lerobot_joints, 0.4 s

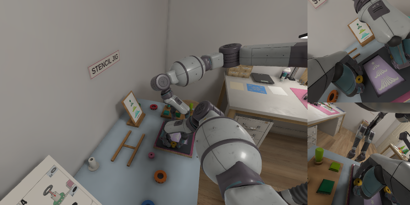R joints 93 44 -84 82 110 -99 -118, 653 -254 49, -1 0 -100, -91 41 1, 24, tips 21 35 153, 34 79 155, 9 79 155. L joints 96 24 -96 106 35 -74 82, 675 -102 48, 0 0 -100, -98 18 0, 24, tips 22 -34 153, 34 -79 155, 9 -78 154. Torso joints 485. Base. Camera 694 402 625, 13 -81 -57, -99 -16 1
{"right_j1.pos": 92.7, "right_j2.pos": 44.2, "right_j3.pos": -84.1, "right_j4.pos": 81.7, "right_j5.pos": 110.2, "right_j6.pos": -98.8, "right_j7.pos": -118.2, "right_grip.pos": 20, "right_thumb_x.pos": 21.4, "right_thumb_y.pos": 34.6, "right_thumb_z.pos": 153.2, "right_index_x.pos": 34.0, "right_index_y.pos": 79.0, "right_index_z.pos": 154.7, "right_middle_x.pos": 8.6, "right_middle_y.pos": 78.5, "right_middle_z.pos": 154.7, "left_j1.pos": 95.6, "left_j2.pos": 23.8, "left_j3.pos": -95.7, "left_j4.pos": 106.4, "left_j5.pos": 35.0, "left_j6.pos": -74.4, "left_j7.pos": 81.6, "left_grip.pos": 20, "left_thumb_x.pos": 21.5, "left_thumb_y.pos": -34.3, "left_thumb_z.pos": 153.3, "left_index_x.pos": 34.0, "left_index_y.pos": -79.2, "left_index_z.pos": 154.8, "left_middle_x.pos": 9.4, "left_middle_y.pos": -78.2, "left_middle_z.pos": 154.4, "t1.pos": 485.3, "forward.pos": 0.0, "left.pos": 0.0, "turn_left.pos": 0.0}

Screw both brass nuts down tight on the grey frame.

{"right_j1.pos": 90.4, "right_j2.pos": 49.9, "right_j3.pos": -81.6, "right_j4.pos": 85.5, "right_j5.pos": 113.9, "right_j6.pos": -85.3, "right_j7.pos": -98.7, "right_grip.pos": 4, "right_thumb_x.pos": 24.8, "right_thumb_y.pos": 66.2, "right_thumb_z.pos": 142.1, "right_index_x.pos": 31.7, "right_index_y.pos": 64.0, "right_index_z.pos": 149.6, "right_middle_x.pos": 8.1, "right_middle_y.pos": 64.7, "right_middle_z.pos": 148.3, "left_j1.pos": 98.9, "left_j2.pos": 27.6, "left_j3.pos": -98.6, "left_j4.pos": 105.0, "left_j5.pos": 44.6, "left_j6.pos": -54.7, "left_j7.pos": 55.6, "left_grip.pos": 4, "left_thumb_x.pos": 23.0, "left_thumb_y.pos": -54.9, "left_thumb_z.pos": 147.1, "left_index_x.pos": 32.0, "left_index_y.pos": -68.3, "left_index_z.pos": 151.7, "left_middle_x.pos": 8.3, "left_middle_y.pos": -68.1, "left_middle_z.pos": 150.7, "t1.pos": 485.0, "forward.pos": 0.0, "left.pos": -0.1, "turn_left.pos": 0.0}
